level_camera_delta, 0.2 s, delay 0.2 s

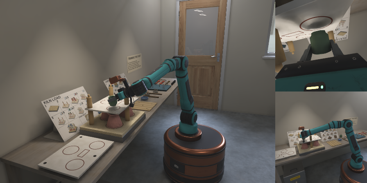R -181 400 1241, -81 43 39, -44 0 -90, 56. Base. Camera 648, -1 27 96, 100 3 0

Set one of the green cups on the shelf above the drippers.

R499513502500500500490 B500500500
